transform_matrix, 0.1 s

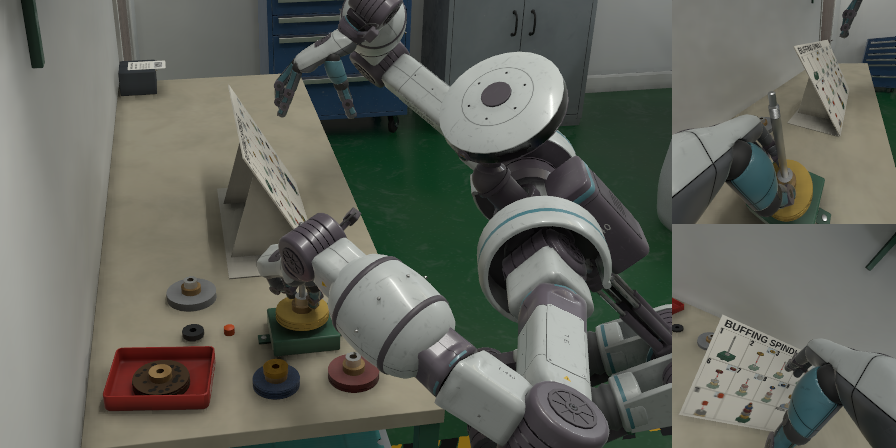R 590 -119 287, 0 0 -100, 100 0 0, 119, tips 21 -14 152, 30 130 154, 6 130 154. L 574 289 90, -21 -37 -90, -86 51 0, 15, tips 21 -34 152, 23 -83 155, 9 -56 79. Camera 388 1635 961, 8 -88 -47, -100 -9 0
right matrix: 0.000 1.000 0.002 0.590 1.000 0.000 0.001 -0.119 0.001 0.002 -1.000 0.287; gripper: 0.119; thumb: 0.021 -0.014 0.152; index: 0.030 0.130 0.154; middle: 0.006 0.130 0.154
left matrix: -0.458 -0.863 -0.214 0.574 -0.781 0.506 -0.368 0.289 0.426 -0.001 -0.905 0.090; gripper: 0.015; thumb: 0.021 -0.034 0.152; index: 0.023 -0.083 0.155; middle: 0.009 -0.056 0.079

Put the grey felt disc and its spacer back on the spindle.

right thumb: 0.021 -0.013 0.152
left matrix: -0.458 -0.863 -0.214 0.575 -0.780 0.506 -0.368 0.290 0.426 -0.001 -0.905 0.090; gripper: 0.018; thumb: 0.021 -0.032 0.153; index: 0.023 -0.084 0.155; middle: 0.009 -0.055 0.085
